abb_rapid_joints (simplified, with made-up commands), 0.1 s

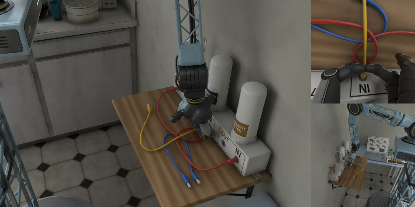R joints -11 72 -23 109 113 34 150, 654 -37 907, 21 18 -96, -24 96 13, 0, tips 0 -7 156, 30 98 175, 0 10 159, -30 98 175. Torso joints 848. Camera 330 -821 1649, 16 78 -60, 98 -20 0
MoveAbsJ [-11.2,72.4,-22.6,108.7,113.0,33.5,150.4], v10, fine, tool0;
g_MoveTo 0.0;
Set_thumb [0.0,-7.4,156.2];
Set_index [30.3,98.2,174.7];
Set_middle [0.0,10.2,159.3];
Set_ring [-30.3,98.3,174.9];
Set_torso [847.9];

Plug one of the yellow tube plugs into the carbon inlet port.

MoveAbsJ [-10.7,72.2,-21.9,106.4,109.3,32.2,154.4], v150, fine, tool0;
Set_thumb [0.0,7.6,146.3];
Set_index [30.3,99.5,174.3];
Set_middle [0.0,-16.9,140.8];
Set_ring [-30.3,98.8,174.6];
